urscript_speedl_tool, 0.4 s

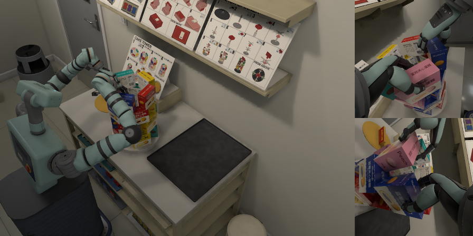R -270 1020 1212, 39 92 -8, 19 1 98, 41, tips 14 11 105, 18 64 106, 3 65 106. L -355 1019 1304, 4 91 -40, -99 0 -11, 40, tips 12 -14 104, 17 -67 105, 3 -67 105. Base. Camera 1417, 1 69 72, 100 -1 0

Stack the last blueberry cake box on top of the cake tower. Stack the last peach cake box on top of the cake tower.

speedl(in_tool([0.001, -0.001, 0.003, 0.00, 0.00, 0.00]), a=5) # right
rq_move(113) # right
set_thumb([0.002, -0.028, 0.003]) # right
set_index([0.000, 0.022, 0.003]) # right
set_middle([0.000, 0.014, 0.003]) # right
speedl(in_tool([-0.001, 0.000, 0.003, 0.00, 0.00, 0.00]), a=5) # left
rq_move(114) # left
set_thumb([-0.003, 0.037, 0.006]) # left
set_index([0.000, -0.029, 0.003]) # left
set_middle([-0.001, -0.017, 0.002]) # left
set_base([0.000, 0.000, 0.000])
